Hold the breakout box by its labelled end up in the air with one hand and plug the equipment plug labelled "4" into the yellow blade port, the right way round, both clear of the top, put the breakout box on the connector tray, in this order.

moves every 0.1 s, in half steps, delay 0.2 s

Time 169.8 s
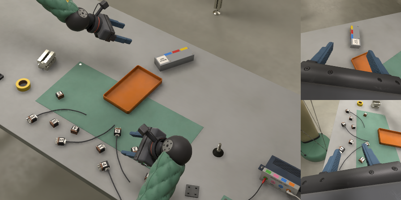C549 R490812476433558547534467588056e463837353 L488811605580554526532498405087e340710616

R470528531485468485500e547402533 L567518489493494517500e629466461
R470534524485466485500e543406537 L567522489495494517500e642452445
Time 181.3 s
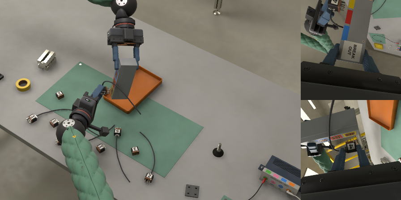C549 R467799520534514593479597493030e483765351 L489778525507555417595523523056e369729620

R506498500502500501500
R504498500
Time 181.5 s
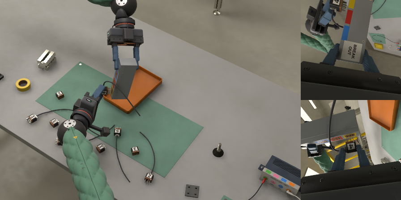C549 R468800520534513593479598494030e483767350 L489778525507555417595523523056e369729620

R503498499 L496496498499500502500
R503498499
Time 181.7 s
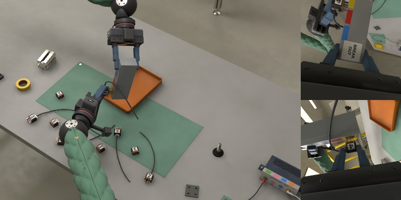C549 R469800521534513593479598494030e483768350 L489778525507555417595523523056e369729620

R503498499 L494496498498500504500
hold
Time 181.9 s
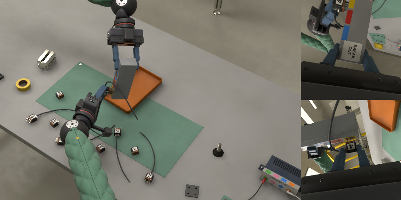C549 R469800521534513593478597494030e483768350 L489778525507555417595523523056e369729620

R501496498 L495494496
hold
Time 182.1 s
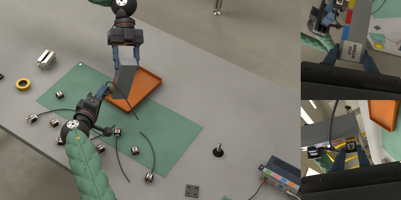C549 R469800521533513593478597494030e483769350 L489778525507554416595523523056e369729620

hold
hold
